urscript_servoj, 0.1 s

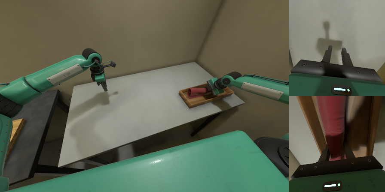R joints 77 90 -97 101 83 -46 -82, 522 -591 31, 40 4 -91, -91 -8 -41, 41. L joints 82 31 -80 92 -97 96 -23, 626 132 133, 0 0 -100, -99 -13 0, 30. Torso joints 647. Base. Head -13 50. Camera 131 -19 583, 62 -14 -77, -22 -98 0
servoj([1.3368, 1.5703, -1.6874, 1.7633, 1.4439, -0.8074, -1.4279]) # right
rq_move(161) # right
servoj([1.4242, 0.5475, -1.3986, 1.6068, -1.6987, 1.6672, -0.4017]) # left
rq_move(186) # left
set_torso([0.647])
set_base([0.000, 0.000, 0.0000])
set_head([-0.2240, 0.8712])

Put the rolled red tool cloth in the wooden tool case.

servoj([1.3370, 1.5735, -1.6868, 1.7649, 1.4460, -0.8098, -1.4299]) # right
servoj([1.4243, 0.5468, -1.3987, 1.6059, -1.6986, 1.6675, -0.4019]) # left
set_base([0.000, 0.000, 0.0002])
